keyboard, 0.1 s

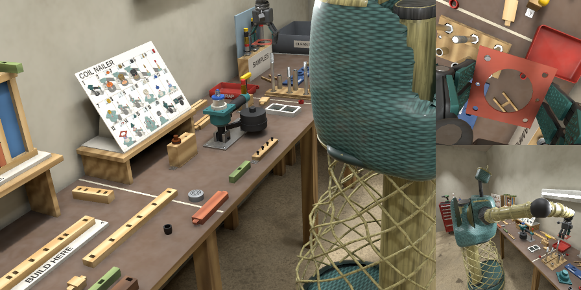R 154 602 2367, 0 100 0, -91 0 41, 89. Base. Camera 845, -4 42 91, 100 9 0

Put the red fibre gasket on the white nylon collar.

> a5 r3 s24 e4 x3
